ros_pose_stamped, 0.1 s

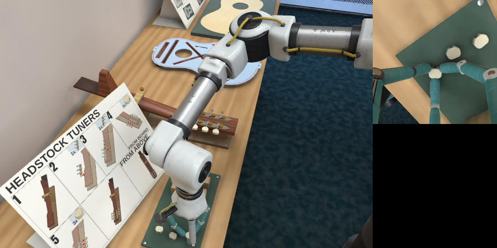R 430 92 858, 0 0 -100, 52 -85 0, 15, tips 0 -13 200, 13 7 199, -12 7 200. Base. Camera 274 485 1668, 28 -67 -69, -92 -38 0
pose: {position: {x: 0.4304, y: 0.0915, z: 0.8580}, orientation: {x: -0.963, y: -0.271, z: -0.001, w: 0.001}}
gripper: {position: 0.0153}
thumb: {thumb_x: 0.0000, thumb_y: -0.0132, thumb_z: 0.1998}
index: {index_x: 0.0125, index_y: 0.0073, index_z: 0.1994}
middle: {middle_x: -0.0125, middle_y: 0.0073, middle_z: 0.1997}
base: {forward: 0.0000, left: 0.0000, turn_left: 0.000}

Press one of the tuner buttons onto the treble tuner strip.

pose: {position: {x: 0.4308, y: 0.0914, z: 0.8572}, orientation: {x: -0.963, y: -0.271, z: -0.001, w: 0.000}}
gripper: {position: 0.0003}
thumb: {thumb_x: 0.0000, thumb_y: -0.0002, thumb_z: 0.1948}
index: {index_x: -0.0035, index_y: -0.0017, index_z: 0.1924}
middle: {middle_x: 0.0035, middle_y: -0.0017, middle_z: 0.1927}
base: {forward: 0.0000, left: -0.0001, turn_left: 0.000}
